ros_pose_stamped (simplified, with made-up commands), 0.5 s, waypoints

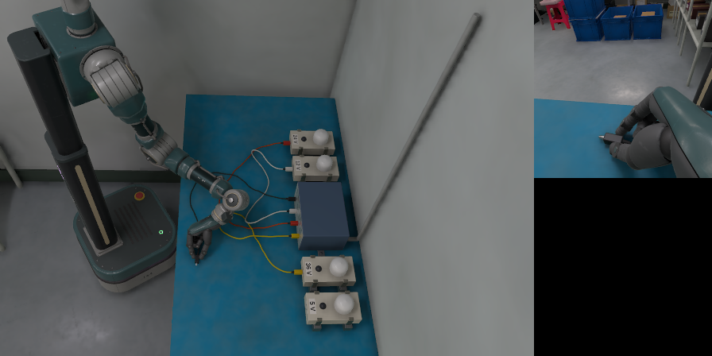R 105 -516 765, -40 -52 -75, -78 62 -1, 1, tips 15 35 125, 16 59 126, 6 44 74, -10 40 66, -21 39 60. Base. Camera -192 -1138 2224, 37 43 -82, 83 -55 9
pose: {position: {x: 0.1047, y: -0.5162, z: 0.7655}, orientation: {x: 0.405, y: -0.844, z: 0.157, w: 0.313}}
gripper: {position: 0.0010}
thumb: {thumb_x: 0.0150, thumb_y: 0.0355, thumb_z: 0.1255}
index: {index_x: 0.0158, index_y: 0.0591, index_z: 0.1263}
middle: {middle_x: 0.0062, middle_y: 0.0439, middle_z: 0.0744}
ring: {ring_x: -0.0098, ring_y: 0.0403, ring_z: 0.0658}
little: {little_x: -0.0212, little_y: 0.0386, little_z: 0.0597}
base: {forward: 0.0000, left: 0.0000, turn_left: 0.000}

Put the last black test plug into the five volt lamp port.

pose: {position: {x: 0.1040, y: -0.5174, z: 0.7832}, orientation: {x: 0.434, y: -0.830, z: 0.170, w: 0.306}}
gripper: {position: 0.0000}
thumb: {thumb_x: 0.0192, thumb_y: 0.0694, thumb_z: 0.1078}
index: {index_x: 0.0227, index_y: 0.0264, index_z: 0.1084}
middle: {middle_x: 0.0062, middle_y: 0.0441, middle_z: 0.0693}
ring: {ring_x: -0.0098, ring_y: 0.0402, ring_z: 0.0602}
little: {little_x: -0.0201, little_y: 0.0397, little_z: 0.0550}
